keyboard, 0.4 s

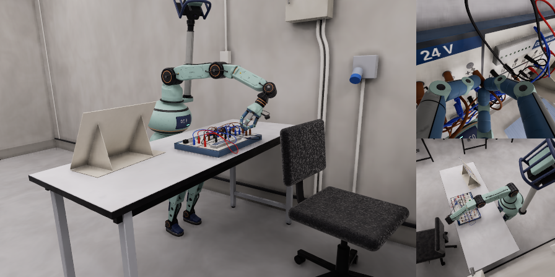R 186 330 1644, -61 78 -16, -74 -63 -25, 7, tips 0 -17 146, 8 1 142, -9 2 143. Base. Camera 1174, -1 23 97, 100 3 0

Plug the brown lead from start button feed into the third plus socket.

> f7 w1 j1 x7
